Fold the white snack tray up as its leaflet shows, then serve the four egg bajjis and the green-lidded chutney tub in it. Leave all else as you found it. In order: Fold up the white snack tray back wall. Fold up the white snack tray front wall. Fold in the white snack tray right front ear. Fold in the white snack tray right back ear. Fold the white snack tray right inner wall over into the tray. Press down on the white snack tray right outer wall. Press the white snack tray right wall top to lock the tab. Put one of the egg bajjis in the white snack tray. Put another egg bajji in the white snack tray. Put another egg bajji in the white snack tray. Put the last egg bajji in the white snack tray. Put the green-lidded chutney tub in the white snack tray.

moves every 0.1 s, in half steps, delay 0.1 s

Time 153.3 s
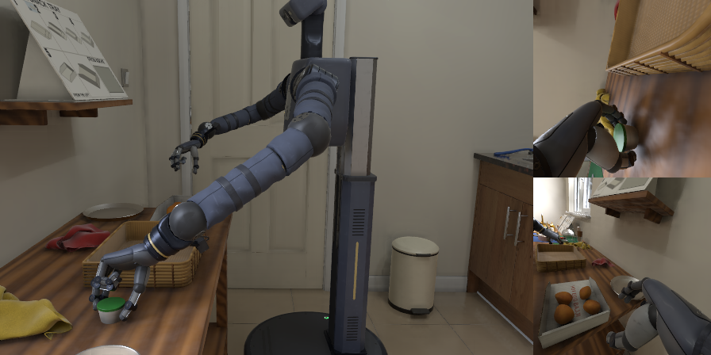C512 R423578654507586449423472443061t515509625i523584625m506584625r490540566l479539559e497525743 L428607438470585456589507454045t515485624i524425625m506426626r490460566l478461559e523527479

Lt500496500i500505500m500503500
Lt500501500i500505500m500500499
Li500505500
Lt500495499i500501500m500504499
Lt501488498i500501499m500506499r500499498l501499498
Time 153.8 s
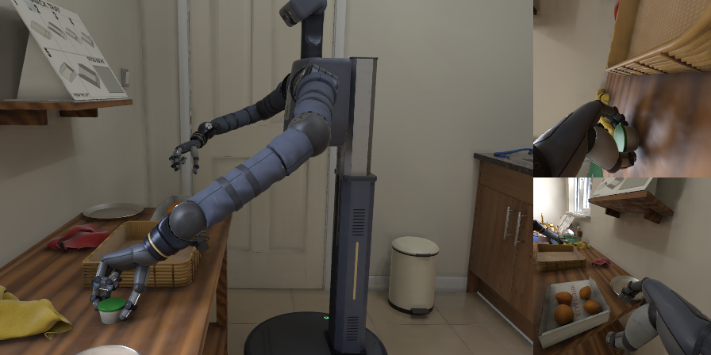C512 R423578654507586449423472443061t515509625i523584625m506584625r490540566l479539559e497525743 L428607438470585456589507454042t515486625i524431626m506427625r490460566l478461559e523527479

Lt500490499i500500499m500504499r500500497
L500498500t500491499i499502499m500505499r500500497l501500497
L501482502i499504499r500500497l500500497
L503462503r500500497
L504444505t500491499r500500497l500499498
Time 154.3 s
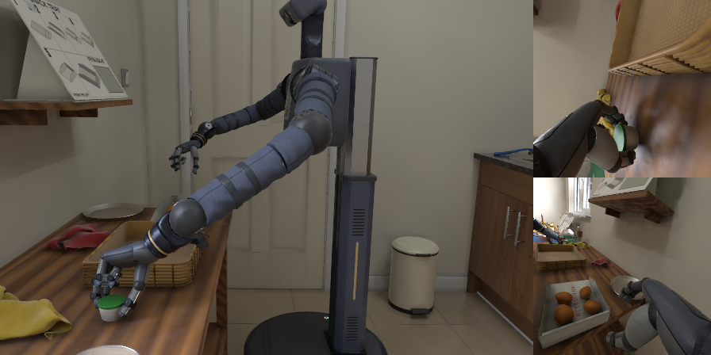C512 R423578654507586449423473443061t515509625i523584625m506584625r490540566l479539559e497525743 L428604438470585456589507454040t516483624i523429625m507428626r490460562l479461556e524526479

L505434506r500500497l501499498
L504428505m500506498l501499498
L505428506r500499497l500499498
L504432507
L502438506
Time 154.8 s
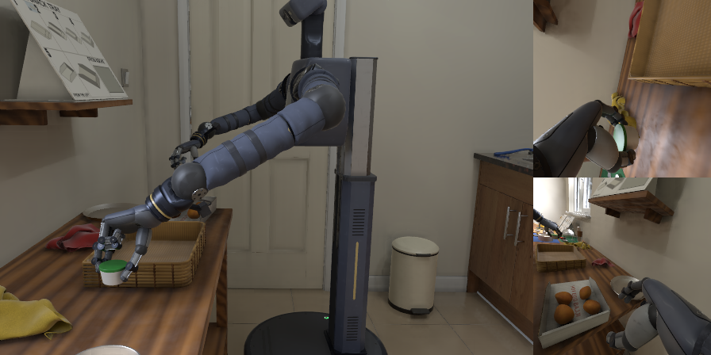C512 R423578654507586449423472443061t515509625i523584625m506584625r490540566l479539559e497525743 L430586440470584455589507454039t516483624i523430625m507429625r490459558l479459552e529513475

L503462503t500490499i500503500r500499499l500499499
L500486500
Lr499499499
Lr499499499
L500500506t500489498i499504499
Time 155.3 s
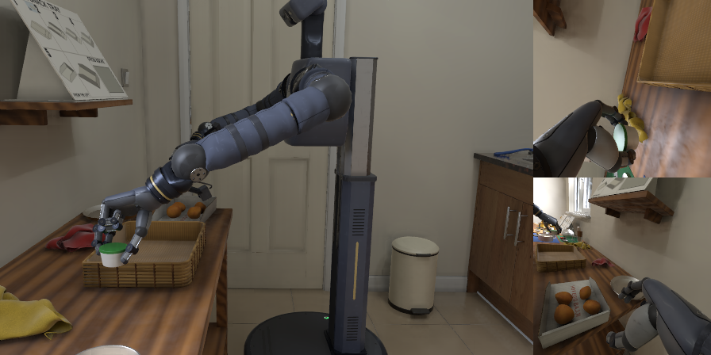C512 R423578654507586449423472443061t515509625i523584625m506584625r490540566l479539559e497525743 L430580440470585456589507454039t516483624i524430625m507429625r490458556l478458551e532508475

L501500533500504500500
L503500560500510500500m499506498
L504500586500512500500
L503500600500514500500
L502502605500514500500t500488498
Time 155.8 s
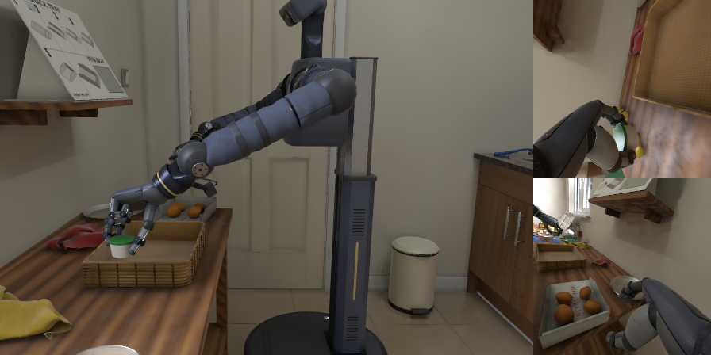C512 R423578654507586449423472443061t515509625i523584625m506584625r490540566l479539559e497525743 L430580455467585458585507448039t515483624i523430625m506429625r490457556l478458551e534505474

L502502605502514499500
L502500605503516500500m500507498
L502502605500516500500i500505499
L502502605500514500500
L502502605500514500500
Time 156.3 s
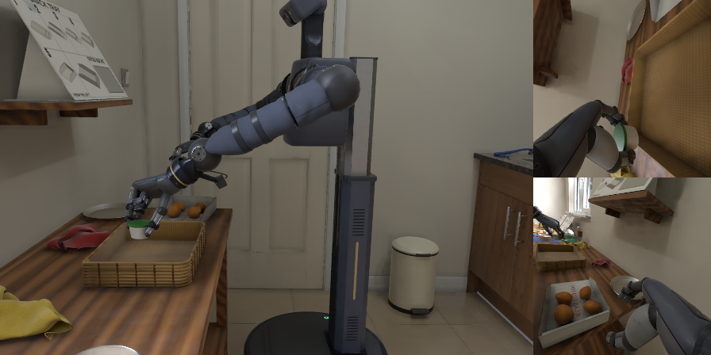C512 R423578654507586449423472443061t515509625i523584625m506584625r490540566l479539559e497525743 L431580483462585463577507436039t515483624i523430625m506429625r490457556l478458551e536503474

L502502605500514500500
L502502605503516500500
L504502604503516500500
L504502604500514500500
L504502604500514500500
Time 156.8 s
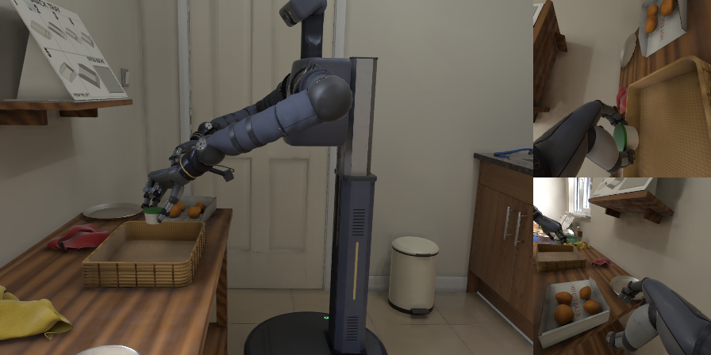C512 R423578654507586449423472443061t515509625i523584625m506584625r490540566l479539559e497525743 L431581512457585469567507427039t515483624i524430625m506429625r490457556l478458551e532508475

L502502605500516500500
L501500604500516500500e462546511
L501500604500514500500e455546514
L504502604500514500500e453550519
L504502604500516500500e451558525
